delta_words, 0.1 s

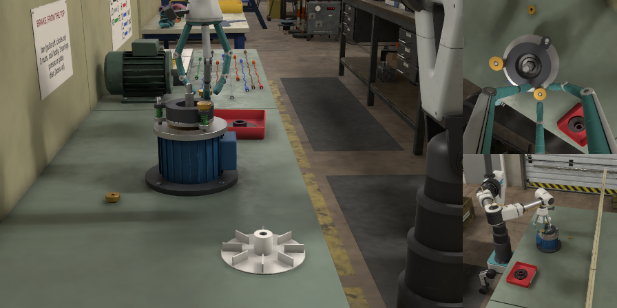R -59 286 1250, 0 100 0, -14 0 99, 44, tips 0 -28 200, 24 14 199, -24 14 199. Base. Camera 466, 0 32 95, 100 1 0

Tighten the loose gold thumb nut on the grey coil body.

R near 1 ccw 39 open 1t500500500i500500500m500500500 B500500500
